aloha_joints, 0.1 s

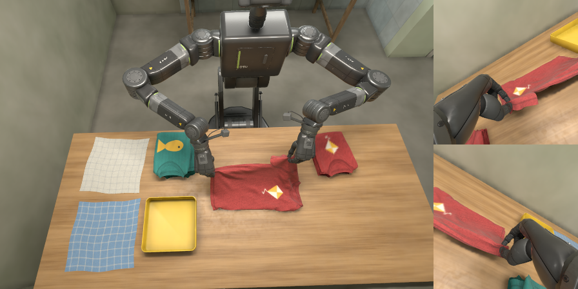R joints 95 55 -96 108 61 -57 67, 536 -197 135, 0 19 -98, 100 -1 0, 0, tips 16 39 123, 17 54 123, 7 45 63, -10 43 56, -22 41 51. L joints 89 46 -79 113 61 -74 71, 510 120 187, -1 -20 -98, -100 4 0, 0, tips 16 -38 123, 17 -53 124, 6 -45 62, -10 -43 56, -22 -42 51. Torso joints 267. Base. Camera 848 -184 1074, -42 1 -91, 4 100 -1
[1.561, 0.802, -1.380, 1.974, 1.057, -1.286, 1.237, 0.00, 0.016, -0.038, 0.123, 0.017, -0.053, 0.124, 0.006, -0.045, 0.062, -0.010, -0.043, 0.056, -0.022, -0.042, 0.051, 1.659, 0.953, -1.671, 1.886, 1.069, -0.997, 1.168, 0.00, 0.016, 0.039, 0.123, 0.017, 0.054, 0.123, 0.007, 0.045, 0.063, -0.010, 0.043, 0.056, -0.022, 0.041, 0.051, 0.267, 0.000, 0.000, 0.000]

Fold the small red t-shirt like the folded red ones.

[1.604, 0.794, -1.344, 1.961, 1.110, -1.333, 1.234, 0.00, 0.017, -0.049, 0.119, 0.018, -0.043, 0.120, 0.006, -0.045, 0.063, -0.010, -0.043, 0.056, -0.021, -0.041, 0.051, 1.696, 0.969, -1.642, 1.907, 1.124, -1.039, 1.148, 0.00, 0.017, 0.047, 0.120, 0.018, 0.046, 0.120, 0.007, 0.044, 0.063, -0.010, 0.043, 0.056, -0.021, 0.041, 0.051, 0.267, 0.000, 0.000, 0.000]
